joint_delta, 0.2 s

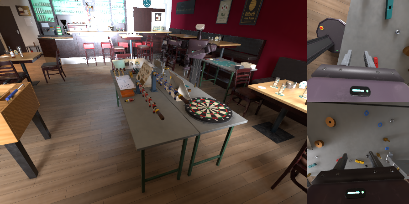R joints 126 74 -134 102 -80 7 -30, 427 -427 224, 0 0 -100, -58 -82 0, 67. L joints 94 -3 -115 97 -65 1 70, 354 -67 122, 0 0 -100, 88 -48 0, 37. Torso joints 783. Base. Camera 2515 461 852, -78 -39 -50, -46 89 2

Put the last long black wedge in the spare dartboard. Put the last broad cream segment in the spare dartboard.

R500499500500500500501500 L500501500500501500499500 B461455494
